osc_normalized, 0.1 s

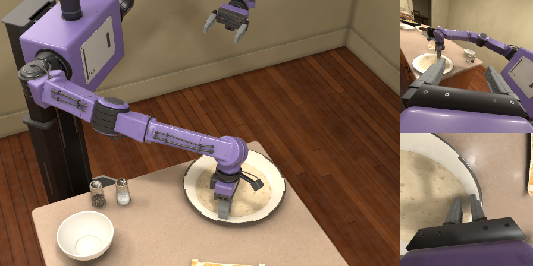R 684 -319 27, 2 -18 -98, 6 -98 18, 23. L 491 162 283, -3 -100 -7, -99 2 12, 94. Camera 1001 -1313 1311, -27 68 -69, 93 37 0

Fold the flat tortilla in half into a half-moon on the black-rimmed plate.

[0.001, 0.001, 0.000, 0.000, 0.000, 0.000, 0.53, 0.000, 0.001, 0.000, 0.000, 0.000, 0.000, -1.00]
